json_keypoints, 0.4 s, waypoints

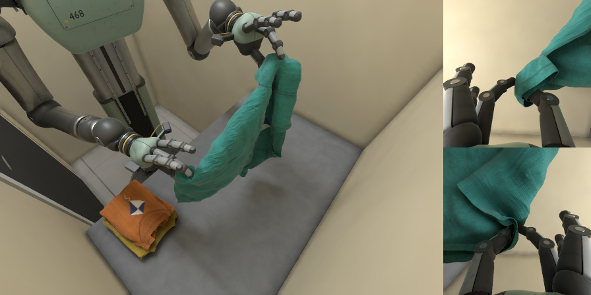R 601 -74 352, 94 35 -7, 7 3 100, 0, tips 0 -10 146, 23 78 145, 0 7 148, -23 77 145. L 588 205 521, 98 -20 0, 0 0 -100, 0, tips 0 8 146, 23 -78 145, 0 -9 149, -23 -78 145. Base. Camera 830 -156 785, -44 36 -82, 66 76 -2
{"right": {"points": [488.4, -115.3, 360.9, 600.0, -73.9, 342.4, 601.3, -73.4, 362.3], "thumb": [0.0, -9.6, 146.3], "index": [23.0, 77.9, 144.9], "middle": [0.0, 6.9, 148.5], "ring": [-23.0, 77.2, 144.7]}, "left": {"points": [470.8, 229.3, 521.5, 588.3, 204.8, 511.5, 588.3, 204.9, 531.5], "thumb": [0.0, 8.3, 146.1], "index": [23.0, -78.0, 145.2], "middle": [0.0, -8.7, 148.7], "ring": [-23.0, -77.7, 144.9]}, "base": [0.0, 0.0, 0.000]}

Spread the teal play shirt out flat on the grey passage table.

{"right": {"points": [481.3, -114.4, 363.8, 592.9, -73.1, 345.4, 594.2, -72.6, 366.0], "thumb": [0.0, 9.0, 136.6], "index": [23.0, 78.3, 144.8], "middle": [0.0, -21.3, 132.7], "ring": [-23.0, 77.8, 144.8]}, "left": {"points": [462.7, 230.2, 524.3, 580.2, 205.7, 515.0, 580.2, 205.7, 534.9], "thumb": [0.0, -9.9, 136.7], "index": [23.0, -77.9, 145.2], "middle": [0.0, 20.2, 133.0], "ring": [-23.0, -77.8, 144.9]}, "base": [-92.0, 0.2, 0.040]}
